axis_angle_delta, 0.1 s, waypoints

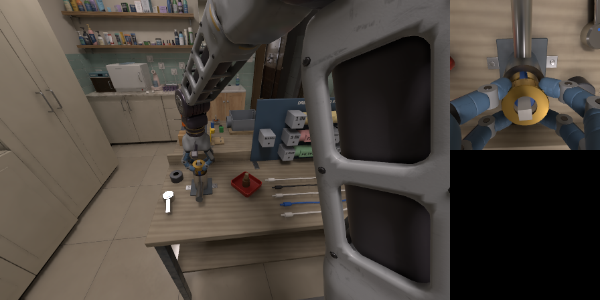R 778 237 123, 12 3 -99, -2 100 3, 26, tips 20 -20 144, 18 22 145, -18 21 145, -18 -21 144. Camera 321 181 493, 82 -8 -56, -10 -100 0

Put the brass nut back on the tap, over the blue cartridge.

position: 0.0 -0.1 -0.9; rotation: 0.00 0.01 -1.00 31.3; gripper: 0.8; thumb: -0.2 3.7 -2.2; index: 0.2 -5.2 -3.8; middle: 0.2 -5.2 -3.9; ring: 0.2 5.1 -3.8
